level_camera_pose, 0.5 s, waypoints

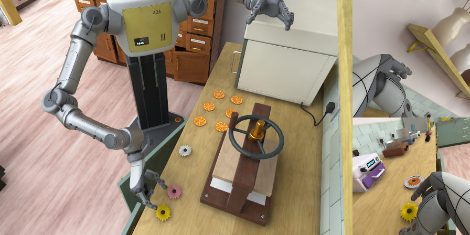R -76 839 359, 68 67 -30, -42 3 -91, 41, tips 12 11 134, 16 91 135, 7 47 80, -11 44 72. L 294 404 767, -30 9 -95, -94 11 31, 104, tips 9 10 133, 25 -112 135, 6 -113 135, -11 -113 131. Camera 1801, -1 76 65, 100 2 0
R481710340568567470458503409041t500500500i500500500m500500500r500500500 L574601442470509405406511531104t500500500i500500500m500500500r500500500

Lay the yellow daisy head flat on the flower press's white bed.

R482719330568566470458502409042i500501500r500499500
